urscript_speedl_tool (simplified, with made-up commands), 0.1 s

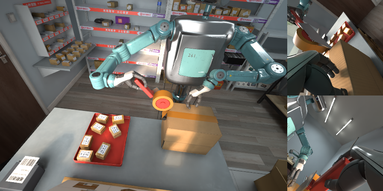R 23 395 525, 84 54 -9, 53 -84 -5, 17, tips 16 29 125, 21 61 125, 4 62 124. L 338 557 567, 2 96 -27, 97 4 23, 41, tips 16 -19 125, 21 -75 126, 4 -75 126. Base. Camera 797, 4 66 75, 100 -6 0

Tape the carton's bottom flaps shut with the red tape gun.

right: speedl(in_tool([-0.001, 0.001, 0.008, -0.46, 0.04, -0.03]), a=5)
right: rq_move(246)
right: set_thumb([0.000, 0.000, 0.000])
right: set_index([0.000, 0.000, 0.000])
right: set_middle([0.000, 0.000, 0.000])
left: speedl(in_tool([0.000, 0.000, 0.000, 0.00, 0.00, 0.00]), a=5)
left: rq_move(146)
left: set_thumb([0.000, 0.000, 0.000])
left: set_index([0.000, 0.000, 0.000])
left: set_middle([0.000, 0.000, 0.000])
set_base([0.000, 0.000, 0.00])
